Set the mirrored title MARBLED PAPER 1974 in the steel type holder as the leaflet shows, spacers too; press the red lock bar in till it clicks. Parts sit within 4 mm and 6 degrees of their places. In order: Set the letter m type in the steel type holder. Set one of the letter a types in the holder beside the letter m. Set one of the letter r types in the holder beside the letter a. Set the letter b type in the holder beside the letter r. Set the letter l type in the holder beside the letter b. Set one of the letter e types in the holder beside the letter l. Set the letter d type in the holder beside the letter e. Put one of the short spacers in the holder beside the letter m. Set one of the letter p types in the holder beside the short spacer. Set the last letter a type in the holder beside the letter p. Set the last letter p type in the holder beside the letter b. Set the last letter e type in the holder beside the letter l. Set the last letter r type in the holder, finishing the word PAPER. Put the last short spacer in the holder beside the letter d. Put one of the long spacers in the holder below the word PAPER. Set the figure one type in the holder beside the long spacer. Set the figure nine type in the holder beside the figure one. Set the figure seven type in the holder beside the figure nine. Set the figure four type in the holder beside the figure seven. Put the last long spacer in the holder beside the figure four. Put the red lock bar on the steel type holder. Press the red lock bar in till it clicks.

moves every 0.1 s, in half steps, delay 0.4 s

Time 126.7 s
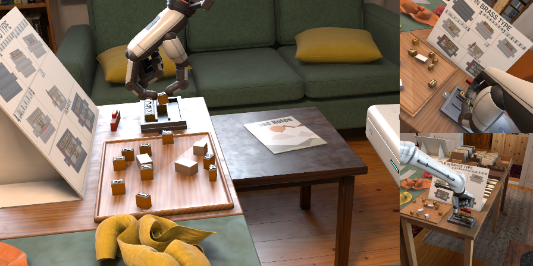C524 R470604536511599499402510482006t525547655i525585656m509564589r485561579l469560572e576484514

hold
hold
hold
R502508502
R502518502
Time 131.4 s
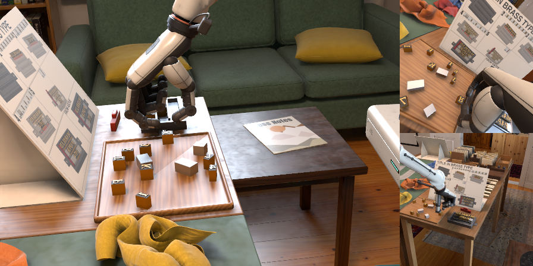C524 R474609509518598501402518492010t525544655i525589656m509561605r486557594l470556585e580482504

R504514477
R502520491500498500500
R502518498
R500510500t499503500i500498500
Rt500505500i501496500
R502500502i501495500
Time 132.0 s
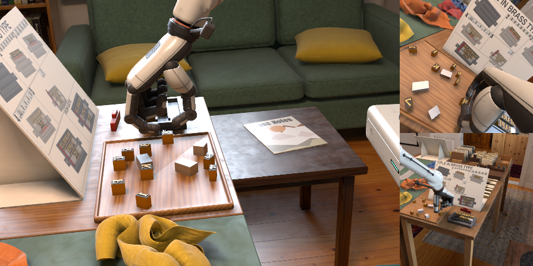C524 R475611505517599502402517489010t525544655i525589656m509561605r486557594l470556585e579482503

Rt500503500i500495500
Rt500499499i500499499
Rt500502498i500497498m500500498r500501498l500500498
Rt501505497i501495497m500500495r500500496l501500496
Rt501506497i501494497r500500496
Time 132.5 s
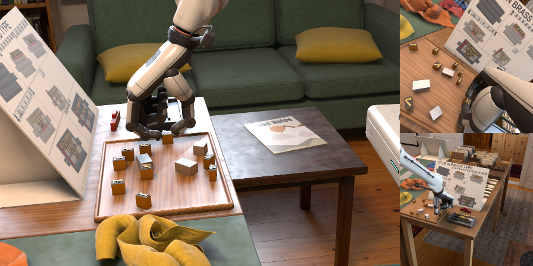C524 R475614505517599502402517489005t524548655i525587657m509561605r486557594l470556585e578483503

R502494500t501507498i501493498m500500495r500500496l501501496
R502480500m500500496r500500496l501501496
R500464502i501493497m500500496r500501496
R501454504500506500500t500508497m500500496r500501496l500501497
R501456506500514498500m500500496r500501496l500501497
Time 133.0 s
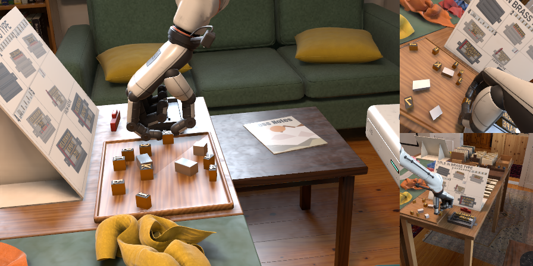C524 R475614505517599502402517489005t525547654i525586656m509562601r486557590l470556581e578483503

R500466508499524496500i501493497m500500496r500501496l500501497
R498480513501534494500m500501496r499501496l500501497
R497488517501542494500
R496492521499550494500m500502498r499502498l500501498
R498496523499554494500
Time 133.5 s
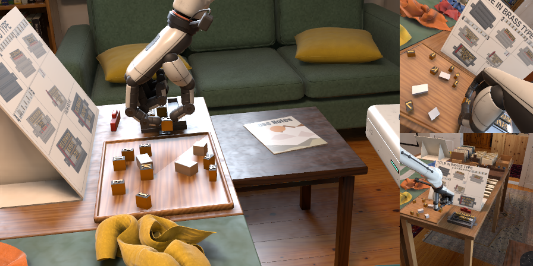C524 R475605505517599500402517494005t524547655i525585657m509562594r486558584l470558576e583481502

R498498521499554494500
R498500521499554496500m500500499r500502499
R498502521499554496500
R500500520499554494500
R500498520499554494500
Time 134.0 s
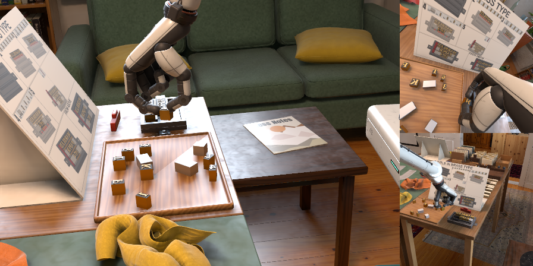C524 R474602510521597490409523534006t524547655i525586657m509564590r486560580l469559573e582481502

R500500520499554496500
R502500520497552496500
R502500520497552496500
R502500520498554498500
R502500518498554498500
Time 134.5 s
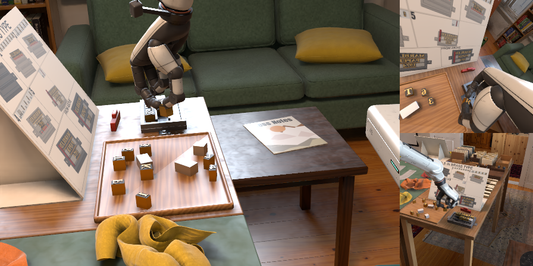C524 R473602515516596477439528574006t524548655i525586657m509564589r486561579l469559572e578482501

R502500518498552498500
R502500518498552498500
R502498518498554498500
R504500518498552498500
R504498518498552500500
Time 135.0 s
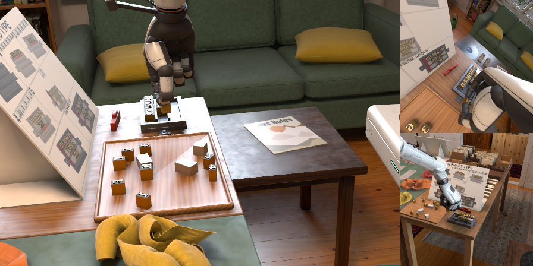C524 R472602520503595469484531594006t524548655i525586657m509564589r486561579l469559572e573485502

R504498518498552500500
R503498516498554500500
R501500516498552500500
R501500516498552500500
R501498516498552500500
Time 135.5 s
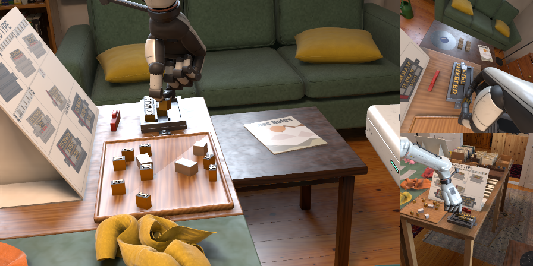C524 R472603525487594469532534589006t524548655i525586657m509564589r486561579l469559572e568487503

R501498514498552500500
R501500514498552500500
R501502514500552500500
R500504512500546500500
R500508510498538500500
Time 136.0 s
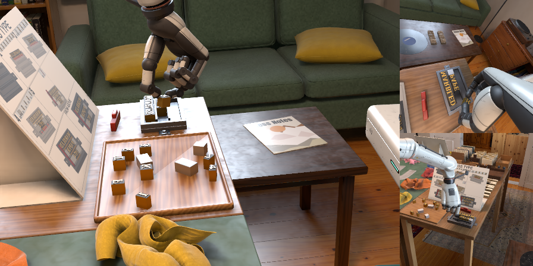C524 R471603530472593478571535561006t524548655i525586657m509564589r486561579l469559572e563491506

R502510508498530500500
R501508506500522500500
R501504504500514500500
hold
R502500502500502500500
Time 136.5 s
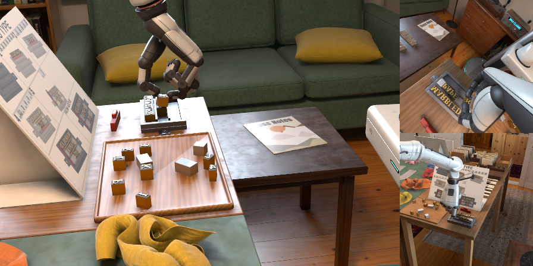C524 R470604534465593493591536522006t524548655i525586657m509564589r486561579l469559572e558494508

hold
R502498500
Rt501507497i502492496
hold
hold
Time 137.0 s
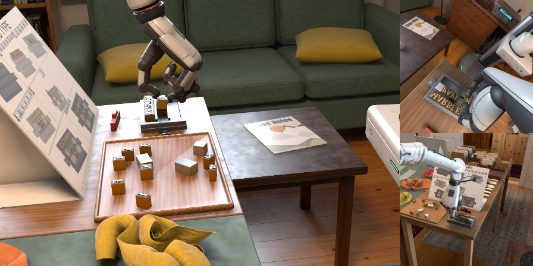C524 R470606535464593497593536511006t524548655i525586657m509564589r486561579l469559572e557495509

R498508502
R497518505
R499522504
R501516504
R500508502501500494500
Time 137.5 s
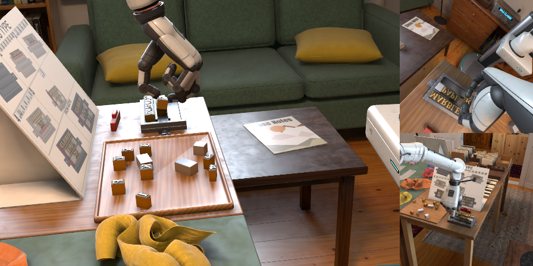C524 R470606535464593497593536511006t524547655i526585657m509564589r486561579l469559572e557495509

R500502500503500483500
R496500501504500477500
R494502501503500475500
R495504503502500479500
R495506505502502487500
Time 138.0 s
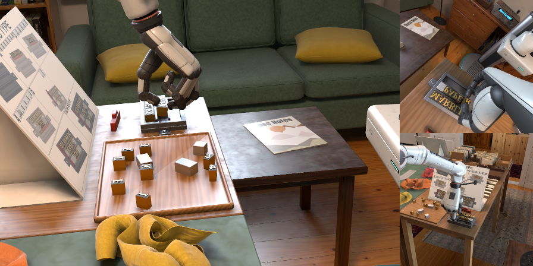C524 R470610536468595498594532511006t524547655i526585657m509564589r486561579l469559572e554498510

R500504508502500498500
R502504510501500506500t501505498i501494497
Rt500502499i500498499
Rt500499500i500501500
Rt500498500
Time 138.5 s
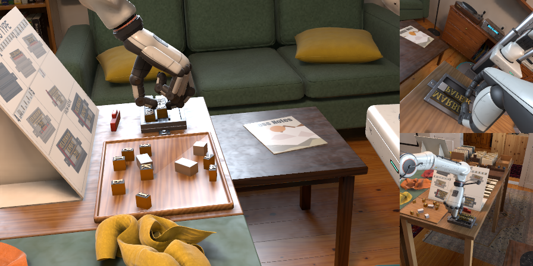C524 R469612537485599499598515511006t524548655i526585657m509564589r486561579l469559572e543510511

Rt500497500i500502500
Ri500503500
Rt500497501
Ri500501500
hold
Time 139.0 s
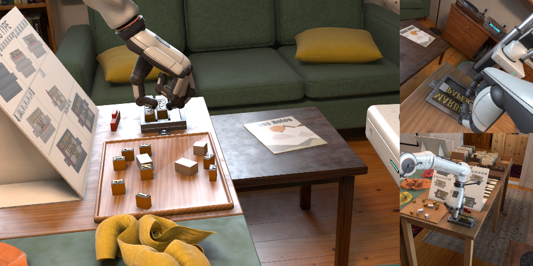C524 R469612538483598500598517511007t524547654i526586657m509564589r486561579l469559572e544509511

Rt501497501
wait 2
R502486502t500498501r501500500l499500500
R502472500
R504468491500502500500t500501500m500499505r501498503l500498503
R510474478499506496500i499500500m500499508r500499505l501499505
R516480460498510492500t499502500m500499508r500495507l502498508
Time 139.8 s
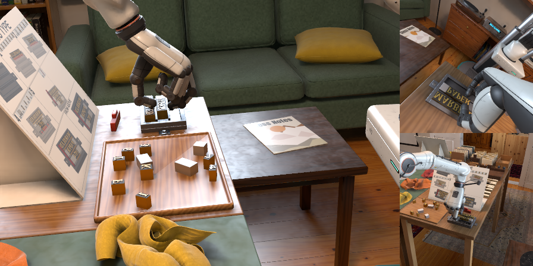C524 R469612538483599500598517511011t525543655i526589657m509564589r486561579l469559572e544508511

R521486443500514490500t499501500m500500509r499498509l501500505
R528492427500518488500m500500508r499500506l500500504
R534496416498522488500m500500507r499501505l500500502
R537498411498524488500m499500503r500500503l500500502
R538498413498524488500m499500502l501500502
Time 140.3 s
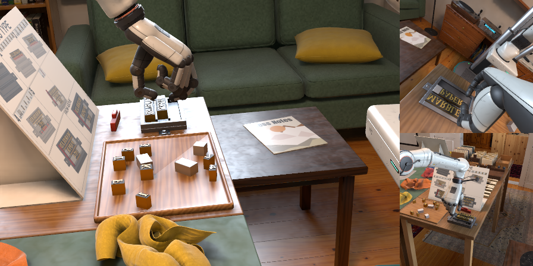C524 R471606533485599500599515507011t525544655i525589657m509562596r487559584l469558577e545506510

R538500413496522491500r500499502l501499502
R536504413495522495500m500500501
R533510422495520497500
R530514435497518496500l500499501
R522514449497514496500
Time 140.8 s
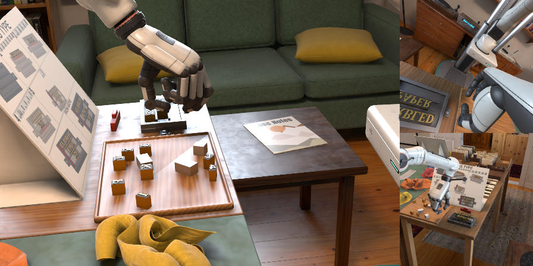C524 R480605511496600502599504487010t524544655i525589657m509562605r486557592l469557582e546505503

R517516464496510499500
R512512477496506501500
R508504490
R504500497498502500500
hold
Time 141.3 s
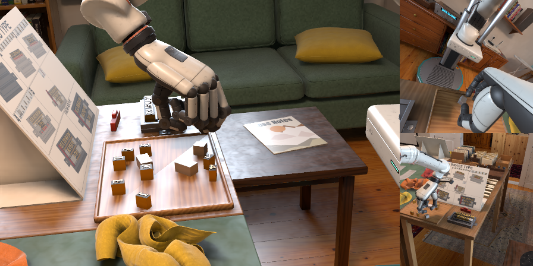C524 R488608491500600501595500470010t524544655i525589657m509562605r486557594l469556584e549501497

hold
hold
R502498500
R502498502
R507502513
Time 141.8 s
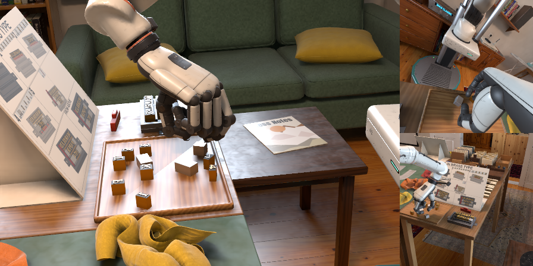C524 R490610488500600500594500466010t524544655i525589657m509562605r486557594l469555584e550501497

R511506524
R511512522
R509516515
R505514507
R503508504
R500504502
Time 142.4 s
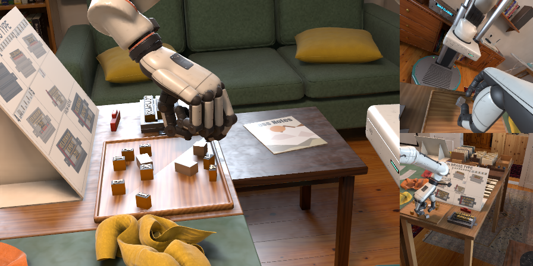C524 R491611490500600499594500466010t524544655i525589657m509562605r486557594l469555584e550500498

hold
hold
Rt500503500i500497500
Rt500505500i500495500
R502498500i500495500
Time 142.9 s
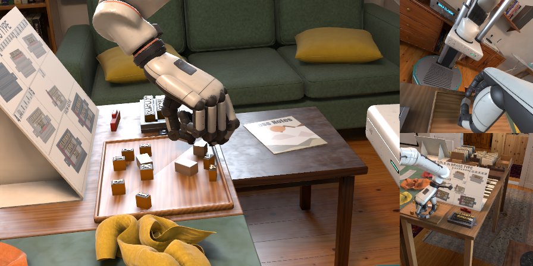C524 R492614492500600499594500466010t524544655i525589657m509562605r486557594l469555584e550501499

Rt500504500i501494500
Rt500499499i500498499
Rt501502497i501496497m500500498r500501498l501500499
Rt501505496i501493496m500499495r500500496l501501496
Rt501507497r500500496
R502494502t501508497i501493497m500500495r500500496l501501496
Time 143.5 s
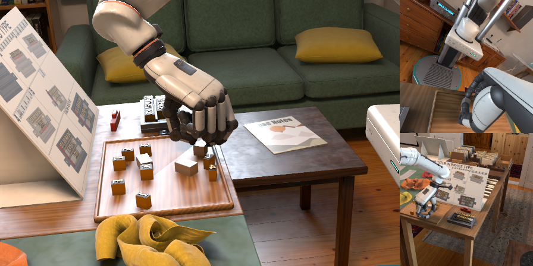C524 R491614492500600499594500466004t524548655i525586658m509562605r486557594l469555584e550501499

R502480502m500500495r500500496l501501497
R500464502r500500496l501501497
R498456509501498504500m500500496r500501496l500501497
R492458520503494505500m500500496r500501496l500501497
R483466538504488507500
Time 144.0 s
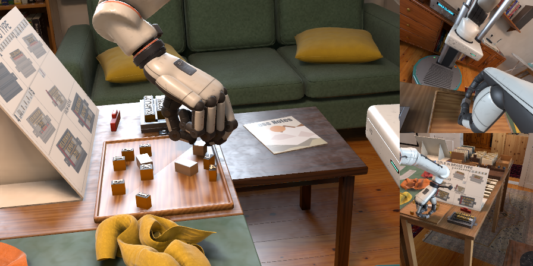C524 R491614492500600499594500466005t525547654i525585657m509561600r486557589l470556580e550501499

R474478552504482511500m500501496r499501496l500501497
R467490568505476513500
R460494577505472515500
R458500584505472513500m500502498r500502498l500501499
R459502582504472511500
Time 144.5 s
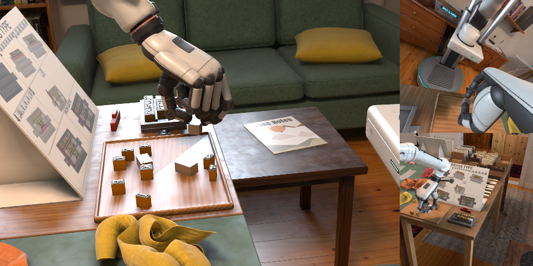C524 R489604497496600501596504471005t525547654i525585657m509561593r486558584l470558575e553497499

R462508575504474507500
R468508564503478505500r499502499
R475510548503484504500
R481508536501488504500
R488508523500492502500
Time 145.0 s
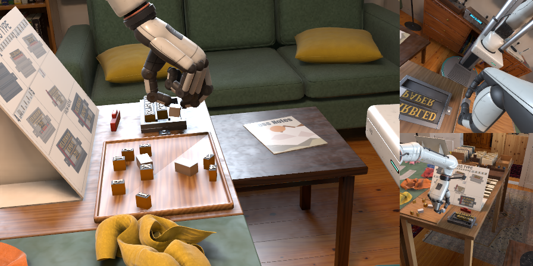C524 R478603517483599501599517496006t525547654i525585657m509564589r486560580l469560573e552499504

R494502511502496502500
hold
R502498500
hold
hold
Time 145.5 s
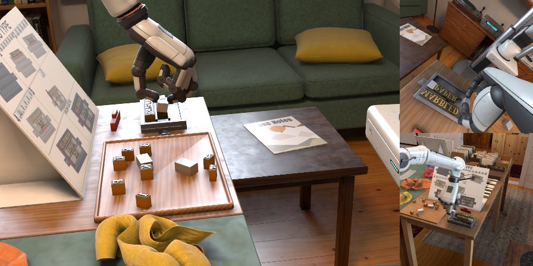C524 R471605530481598498598519511006t525547654i525585657m509564589r485561579l469560573e548503508

R501510504
R500520508500502500500
R501524506
R501516504
R502508502503500493500
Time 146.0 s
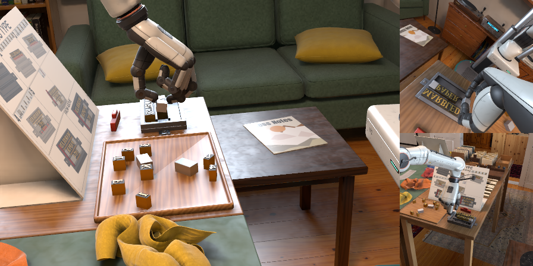C524 R470606530481598499597519511006t525547654i525585657m509564589r485561579l469560573e548503508

R500502502503500483500
R496502501503500475500
R494504501503500473500
R494504501504500479500
R495504505504500487500
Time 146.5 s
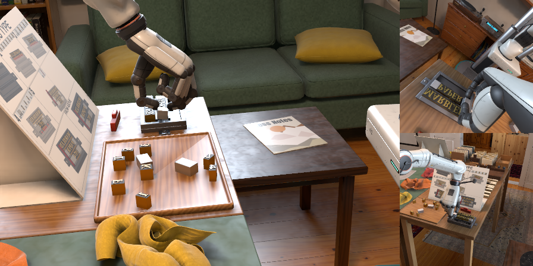C524 R471610532485599500598515510006t525547654i525585657m509564589r485561579l469560573e545506508

R500502508500500498500
R502502512499500506500t500506498i501494498
R504502507499500506500t500502499i500498499
Rt501499501i500500499
R500502502t501498500i500501499
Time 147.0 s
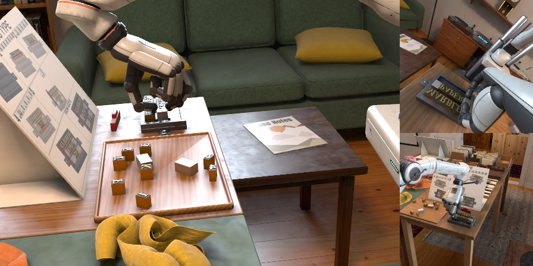C524 R470611533503600502599497511006t524547654i525585657m509564589r485561579l469560573e535521509

Rt501497501i500502500
Rt501496500i500503500
Rt501496501
Rt501496501
R502500500t500496501
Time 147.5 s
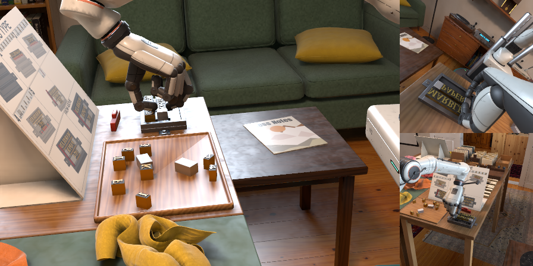C524 R470612534500600502599500511007t524547654i525586656m509564589r485561579l469560573e536519509

Rt500496502
Rr501500500l499500500
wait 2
R502486500
R502472498r499500500l501500500
R502466489500500502500t500501500i500501500m500499505r499499502l501500502
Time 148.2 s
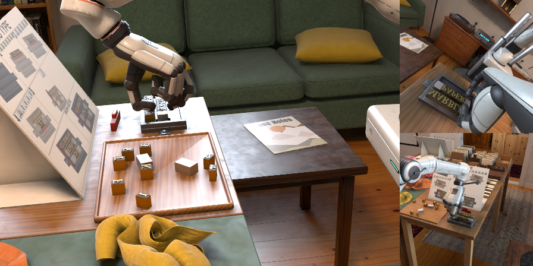C524 R470612534499600502599500511012t525543654i525588657m509564589r486561579l468560572e536519509

R501472475499498504500t500503499m500498510r499499505l502497506
R501480453497494507500m500497511r500498505l502495506
R501486434498490509500m500499510r500497509l501498505
R500490416498488511500m500500506r500499506
R499494402496488513500r500500505l501500502
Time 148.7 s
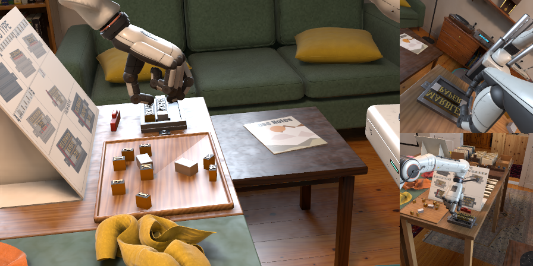C524 R470606532498600502599501511013t525542655i525589657m509563592r486560581l468560574e537517509

R498496398496488511500m500500502r500500503l501500502
R498496398496488509500r500500503l501500502
R498500398495486507500l500500502
R499504402495488505500r500499502l500500502
R497508413497490505500l500500502
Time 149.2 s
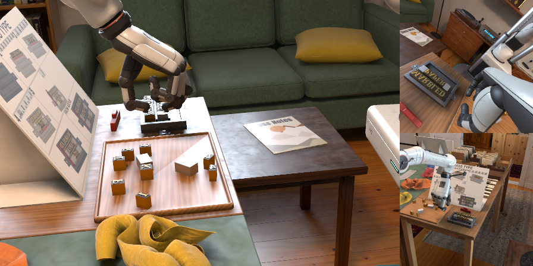C524 R468604508488599499597512521010t525544654i525590657m509562604r486558591l469556581e544507497

R497512425496490503500l501500502
R498516441496492501500l501499501
R500516457498494500500l501499501
R499510476498496500500
R500504488
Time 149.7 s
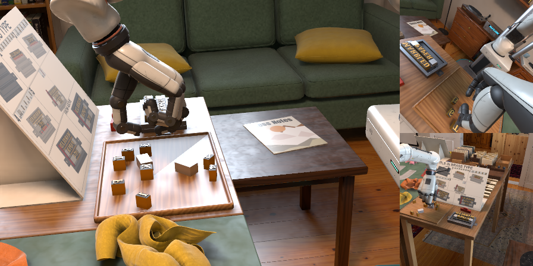C524 R467605484484599496594517531010t525544654i525590657m509561605r486557594l469556584e545506488

R502500498
hold
hold
hold
hold
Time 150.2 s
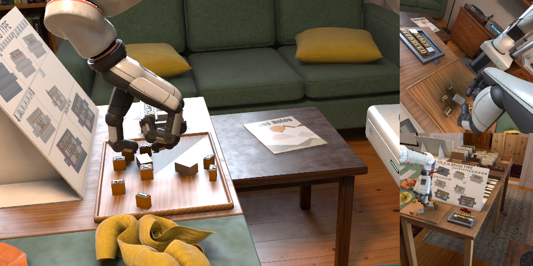C524 R466609475484599494592517534010t525544654i525590657m509561605r486557594l470555585e544509484

hold
R501498504
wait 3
R495502517
R490508531500498502500
R493518526
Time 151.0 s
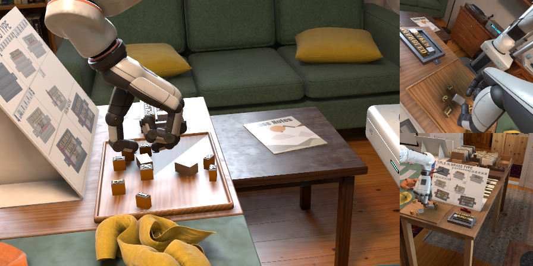C524 R466609475484599494592517534010t525544654i525590657m509561605r486557594l470555585e544509484

R498524513500500500500
R501522506
R502514502
hold
R502500500
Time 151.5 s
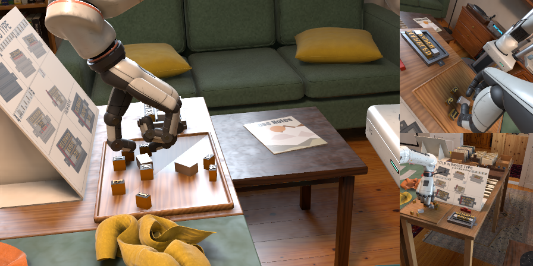C524 R465611479484598493592518535010t525544654i525590657m509561605r486557594l470555585e543510485

hold
Rt499504500i500495500
hold
Rt500504500i500495500
Rt500499501i500498500
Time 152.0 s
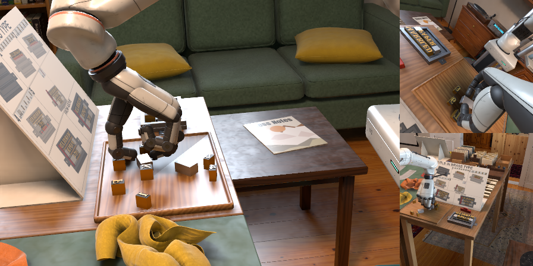C524 R464615480484598494592517535010t525544654i525590657m509561605r486557594l470555585e542511485

Rt501501499i501497498r500500499l500500499
Rt501504498i501495497m500500496r500500496l500500497
Rt501507497i501493497m500500495l501501496
Ri501494497r500500496l501501496
R502490502t501508497i501493497m500500495r500500496l501501496
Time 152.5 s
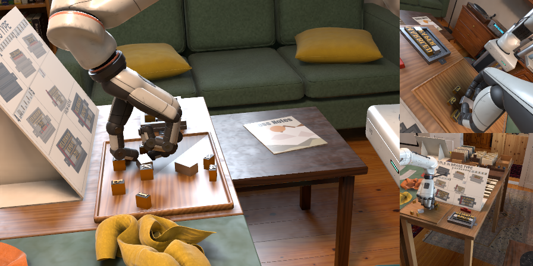C524 R464615480484598494592517535005t524547655i525585657m509561605r486557594l470555585e542511485

R502472502m500500496r500500496
R502458508m500500496r500501496l501501497
R504452518498502502500m500500496r500501496l500501497
R507460535499504504500
R511472553497504507500m500500496r500501496l500501497
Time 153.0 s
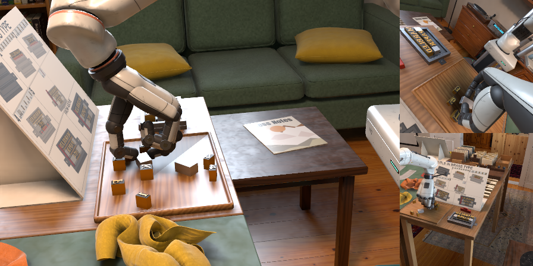C524 R464612480484598494592518535005t525547655i525585656m509561597r486557587l470557578e543510485

R513484573498506509500
R515492587498510509500m500501497r499501497l500501497
R515496597498510511500
R515498597498510511500m500502498r499502499l500501499
R517498595500510508500
